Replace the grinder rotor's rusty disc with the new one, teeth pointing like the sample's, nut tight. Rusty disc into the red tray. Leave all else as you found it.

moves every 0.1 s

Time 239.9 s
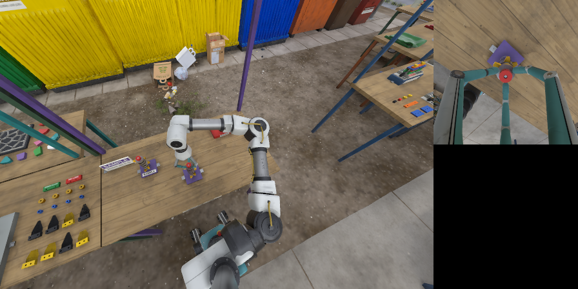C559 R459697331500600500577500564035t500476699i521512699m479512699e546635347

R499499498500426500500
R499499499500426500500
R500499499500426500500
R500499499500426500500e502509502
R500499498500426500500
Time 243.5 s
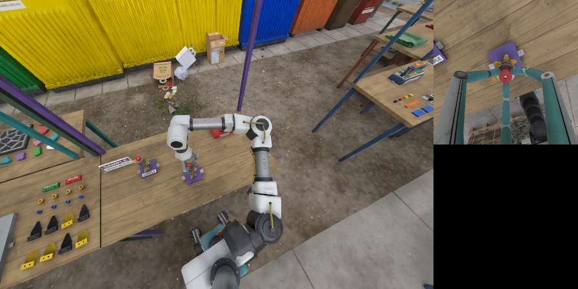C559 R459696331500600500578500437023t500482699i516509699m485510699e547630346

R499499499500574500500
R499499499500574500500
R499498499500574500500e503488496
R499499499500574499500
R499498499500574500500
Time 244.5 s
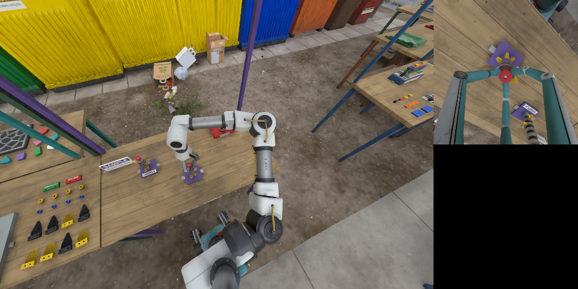C559 R459696331500600500412500453023t500482699i516509699m485509699e548620342

hold
hold
hold
hold
hold
R500498499500499500500t500506498i491496497m507493497
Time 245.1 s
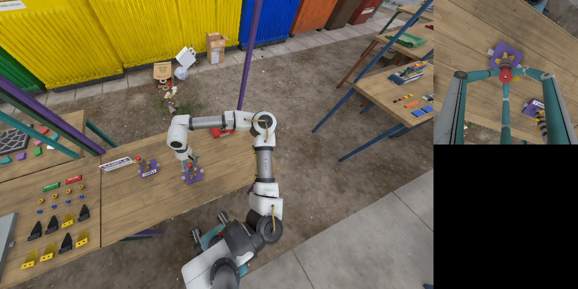C559 R460696331500600500407500464023t500482699i516509699m485509699e548619342

R500498499500497500500t500499500i500500501m500500501
R500499499500494500500i501500500m499500500
R500499499500490500500t500499500i501500500m499500500
R500499499500477500500t500498500i501501499m498501499
R499499498501462500500t500497500i502501499
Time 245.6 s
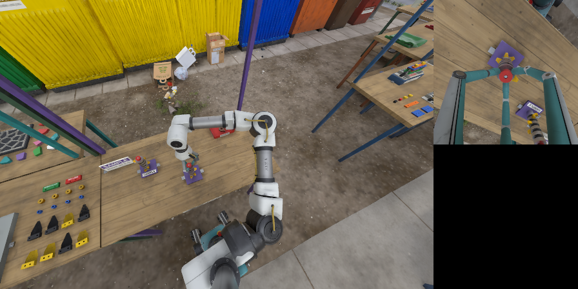C559 R460696331500600500414500449029t500479699i518511699m482511699e548620342

R499499498501446500500m498501500
R499499498501436500500i502501500m498501500
R500499498500430500500t500499500e500512504
R500499499500428500500m498501500
R500499499500427500500
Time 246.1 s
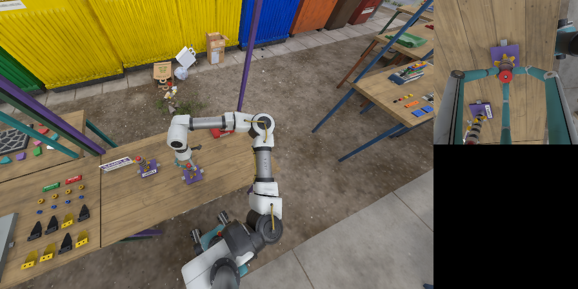C559 R460696331500600500487500401034t500477699i520512699m480512699e548624344

R499499499501427500500t500499501i501500501
R499499499501427500500
R500499498501427500500e501513504
R500499498500426500500
R500499498500426500500
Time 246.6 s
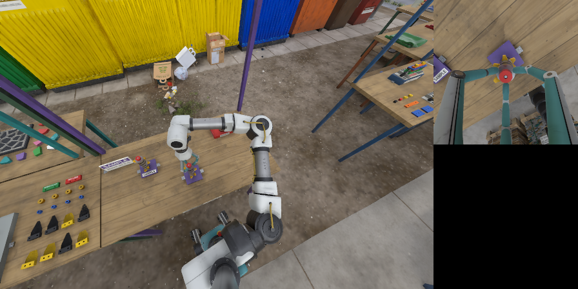C559 R460696331500600500578500438036t500476700i521512700m479512699e547629346

R499499498500426500500e500510503
R499499499500427500500
R500499499501427500500
R500499498501427500500
R500499498500427500500
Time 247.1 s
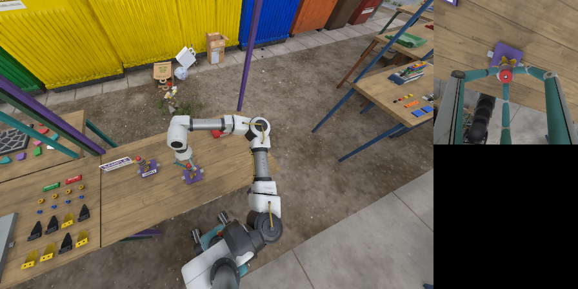C559 R460696331500600500594500535036t500476700i521512700m479512699e546633347

R499498499500427500500e500509502
R499499499500426500500
R499499498500426500500
R500499498500426500500
R500499498500428500500e501509502
